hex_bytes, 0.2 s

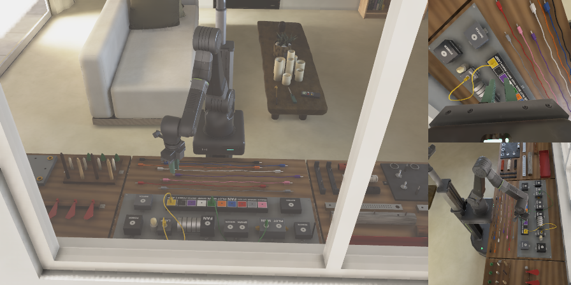R -164 1205 1324, 0 100 -1, 52 1 86, 19. Base. Camera 1422, 0 63 78, 100 0 0

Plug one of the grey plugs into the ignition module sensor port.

7F87F2808800800800D4C742800800
